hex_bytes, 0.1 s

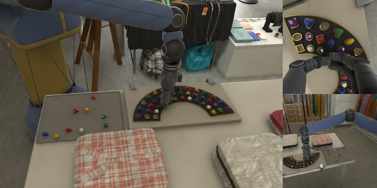R 126 707 753, 0 100 0, 24 0 97, 0, tips 0 -8 157, 15 6 158, -15 6 160. Base. Camera 725, 2 66 75, 100 -3 0

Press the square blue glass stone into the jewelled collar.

802803841800800800FFF800800800800800800800800800800800800
